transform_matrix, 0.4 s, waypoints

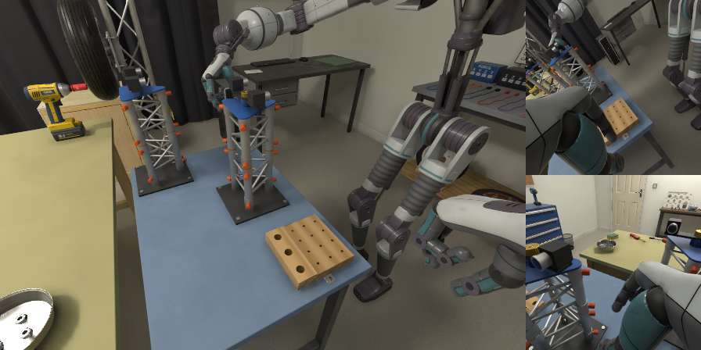R 619 -274 985, -18 46 -87, 94 33 -3, 31, tips 22 22 153, 22 91 155, 8 54 93. L 483 440 965, 0 0 -100, 1 100 0, 9, tips 21 -37 153, 23 -80 155, 8 -55 93. Base. Camera 797 528 1283, -29 -75 -60, -93 36 -1
right matrix: -0.276 0.943 -0.183 0.619 0.827 0.331 0.456 -0.274 0.490 -0.025 -0.871 0.985; gripper: 0.031; thumb: 0.022 0.022 0.153; index: 0.022 0.091 0.155; middle: 0.008 0.054 0.093
left matrix: -1.000 0.006 0.000 0.483 0.006 1.000 -0.001 0.440 0.000 -0.001 -1.000 0.965; gripper: 0.009; thumb: 0.021 -0.037 0.153; index: 0.023 -0.080 0.155; middle: 0.008 -0.055 0.093
base: 0.000 0.000 0.000

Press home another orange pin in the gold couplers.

right matrix: -0.328 0.912 -0.245 0.646 0.757 0.409 0.510 -0.259 0.565 -0.018 -0.825 0.956; gripper: 0.022; thumb: 0.021 0.028 0.153; index: 0.022 0.085 0.155
left matrix: -1.000 0.006 0.000 0.483 0.006 1.000 -0.002 0.440 0.000 -0.002 -1.000 0.964; gripper: 0.010
